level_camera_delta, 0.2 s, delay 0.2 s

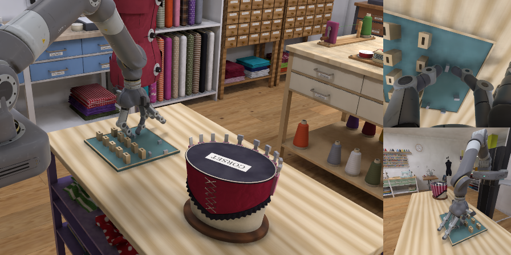R -189 703 1461, 1 100 0, 66 -1 75, 18, tips 0 -23 175, 30 125 157, 0 19 177, -30 123 158. Base. Camera 1520, 2 42 91, 100 -4 0

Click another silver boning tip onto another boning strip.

R501508501500500500497t500500500i500500499m500501500r500502498 B500500500
